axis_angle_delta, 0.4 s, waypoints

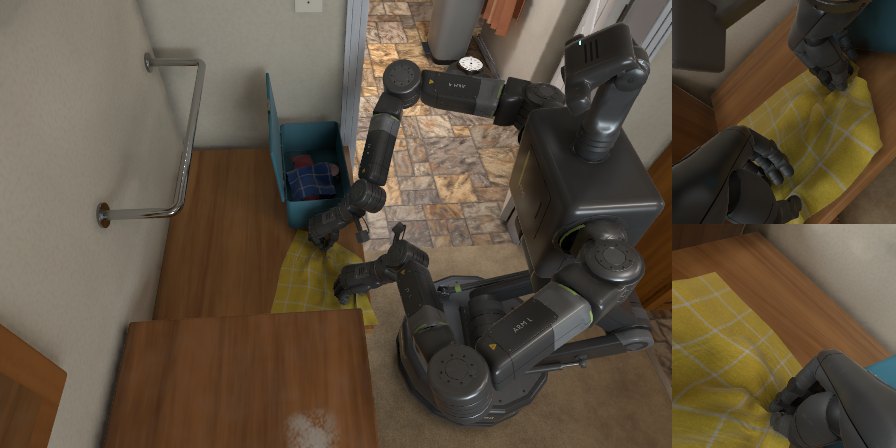R 552 -50 15, 1 -2 -100, 100 7 1, 0, tips 14 38 125, 22 49 125, 3 49 125, -13 47 122, -28 49 110. L 470 88 25, 0 0 -100, -99 12 0, 20, tips 15 -29 124, 21 -65 125, 4 -64 125, -13 -65 121, -28 -67 109. Base. Camera 544 628 1021, -2 -60 -80, -100 -1 3

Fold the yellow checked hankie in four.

right position: -0.1 -0.1 -0.2; rotation: -0.43 0.90 -0.02 0.1; gripper: 0.0; thumb: 0.4 2.8 -1.2; index: -0.2 -1.5 -0.7; middle: 0.2 -0.7 -0.4; ring: 0.0 0.1 0.0; little: 0.0 0.0 0.0
left position: 0.0 -0.1 0.7; rotation: 0.93 0.35 0.04 0.1; gripper: 2.2; thumb: 0.0 0.2 0.0; index: 0.0 -0.2 0.0; middle: 0.0 -0.2 0.0; ring: 0.0 -0.3 0.0; little: 0.0 -0.2 0.0
base: 0.0 0.0 0.0
